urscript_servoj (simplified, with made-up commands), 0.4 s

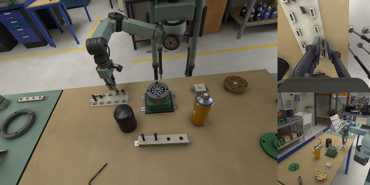R joints 99 105 -76 110 -71 97 -77, 559 -293 63, 0 0 -100, -100 -2 0, 17. Torso joints 553. Base. Camera 1030 45 600, -61 -26 -75, -22 96 -15
servoj([1.7284, 1.8318, -1.3330, 1.9216, -1.2427, 1.6944, -1.3495])
rq_move(219)
set_torso([0.553])
set_base([0.000, 0.000, 0.0000])

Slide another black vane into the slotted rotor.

servoj([1.7272, 1.8064, -1.3638, 1.9421, -1.2762, 1.6718, -1.3589])
rq_move(255)
